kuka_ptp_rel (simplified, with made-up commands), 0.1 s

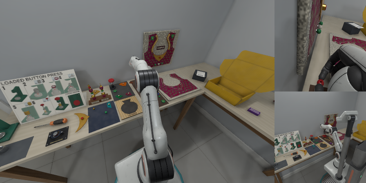R joints 18 40 67 -65 66 98, 773 -371 40, 38 -13 -92, -25 -97 4, 3, tips 25 49 154, 26 82 156, 9 63 89, -14 59 80, -31 59 72. Torso joints 340. Base. Camera 17 117 595, 67 -34 -66, -45 -89 0

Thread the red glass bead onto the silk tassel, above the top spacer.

PTP_REL {A1 -0.18, A2 -1.46, A3 2.01, A4 0.41, A5 -1.55, A6 -0.08}
GRIP(0.0)
SET_middle({middle_x 0.0, middle_y 1.0, middle_z -0.5})
